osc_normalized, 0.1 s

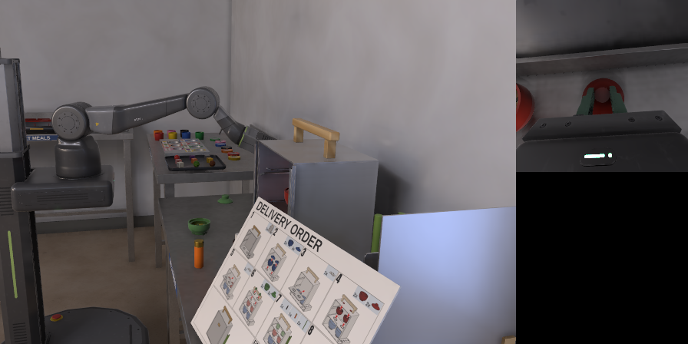R 898 -274 792, 71 0 -71, 0 -100 0, 28. Base. Camera 226 -1624 1306, 27 93 -24, 96 -27 3

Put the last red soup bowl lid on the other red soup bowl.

[0.000, 0.000, 0.025, 0.000, 0.000, 0.000, 1.00, 0.000, 0.000, 0.000]
